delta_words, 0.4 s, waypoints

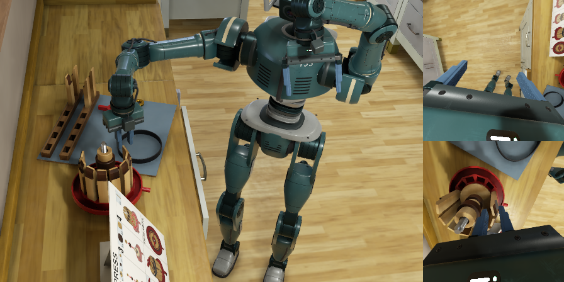R -186 1094 1190, 0 100 0, 85 0 52, 24. L 306 766 1062, 21 94 -27, -96 26 14, 110. Base. Camera 2239, 5 67 74, 100 -7 0

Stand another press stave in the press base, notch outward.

R left 27 up 21 away 58 ccw 21 L right 0 B500500500
